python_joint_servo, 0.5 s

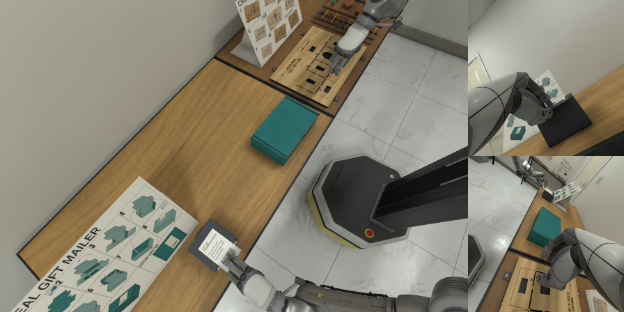R joints 77 56 -124 115 1 -10 70, 481 -115 890, 0 0 -100, 28 96 0, 34, tips 14 25 134, 25 76 135, 7 76 135, -11 44 71. L joints -8 49 -22 49 33 55 25, 457 694 811, 81 -2 -58, -58 1 -81, 0, tips 18 -45 133, 25 -60 135, 7 -61 135, -11 -44 65. Torso joints 834. Base. Camera 440 656 1548, 26 -32 -91, -83 -55 -4
right.servo_j([1.342, 0.972, -2.163, 2.002, 0.009, -0.171, 1.226])
right.gripper.move(0.034)
right.move_thumb(0.014, 0.025, 0.134)
right.move_index(0.025, 0.076, 0.135)
right.move_middle(0.007, 0.076, 0.135)
right.move_ring(-0.011, 0.044, 0.071)
left.servo_j([-0.137, 0.859, -0.385, 0.855, 0.568, 0.964, 0.441])
left.gripper.move(0.000)
left.move_thumb(0.018, -0.045, 0.133)
left.move_index(0.025, -0.060, 0.135)
left.move_middle(0.007, -0.061, 0.135)
left.move_ring(-0.011, -0.044, 0.065)
torso.move(0.834)
base.move(0.000, 0.000, 0.000)

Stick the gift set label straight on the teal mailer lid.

right.servo_j([1.398, 0.877, -2.174, 1.941, 0.060, -0.139, 1.233])
right.move_index(0.026, 0.075, 0.135)
right.move_middle(0.007, 0.076, 0.136)
left.servo_j([-0.160, 1.020, -0.630, 1.024, 0.922, 0.987, 0.269])
left.move_thumb(0.018, -0.056, 0.128)
left.move_index(0.023, -0.052, 0.132)
left.move_middle(0.007, -0.051, 0.131)
left.move_ring(-0.011, -0.046, 0.060)
torso.move(0.833)
